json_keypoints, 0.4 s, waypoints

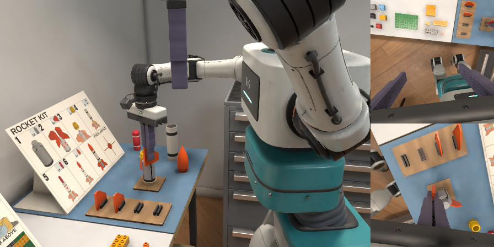R 413 -197 132, 1 0 -100, 74 -67 0, 2. L 301 168 472, 0 0 -100, 0 -100 0, 128. Base. Camera 292 736 590, 0 -93 -35, -100 1 -3
{"right": {"points": [412.4, -197.0, 251.6, 405.3, -189.3, 131.6, 421.7, -204.0, 131.7]}, "left": {"points": [301.5, 168.8, 591.6, 301.6, 94.5, 471.8, 301.3, 242.5, 471.5]}, "base": [0.0, 0.0, 0.000]}

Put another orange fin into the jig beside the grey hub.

{"right": {"points": [396.2, -256.5, 271.5, 390.6, -248.5, 151.5, 401.7, -265.1, 151.5]}, "left": {"points": [301.2, 168.4, 591.8, 301.4, 94.2, 471.9, 301.1, 242.2, 471.7]}, "base": [-0.2, 0.1, 0.000]}
